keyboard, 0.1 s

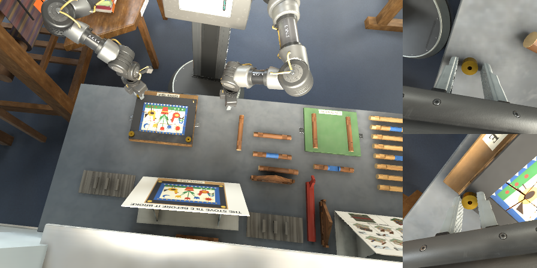R -281 1122 616, 0 100 0, 77 0 -64, 24. L 137 1165 592, 0 100 0, 7 0 -100, 38. Base. Camera 1179, 1 94 35, 100 -1 0

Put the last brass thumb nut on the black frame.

R> x10 L> x24
